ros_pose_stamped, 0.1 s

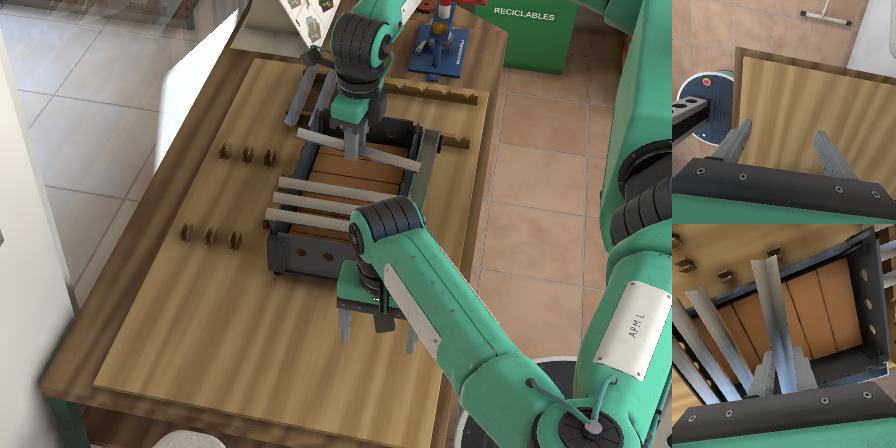R 541 15 156, 0 0 -100, -11 -99 0, 23. L 402 374 142, -1 0 -100, 100 8 -1, 80. Base. Camera 252 1129 1121, 19 -68 -71, -96 -29 2
right_pose: {position: {x: 0.5406, y: 0.0149, z: 0.1564}, orientation: {x: -0.999, y: 0.053, z: -0.002, w: 0.000}}
right_gripper: {position: 0.0232}
left_pose: {position: {x: 0.4024, y: 0.3739, z: 0.1418}, orientation: {x: -0.678, y: -0.735, z: 0.002, w: 0.002}}
left_gripper: {position: 0.0797}
base: {forward: 0.0000, left: 0.0000, turn_left: 0.000}

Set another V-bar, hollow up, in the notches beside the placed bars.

right_pose: {position: {x: 0.5410, y: 0.0413, z: 0.1545}, orientation: {x: -1.000, y: -0.013, z: -0.001, w: -0.001}}
right_gripper: {position: 0.0002}
left_pose: {position: {x: 0.4023, y: 0.3736, z: 0.1419}, orientation: {x: -0.678, y: -0.735, z: 0.002, w: 0.003}}
base: {forward: 0.0000, left: 0.0001, turn_left: 0.000}
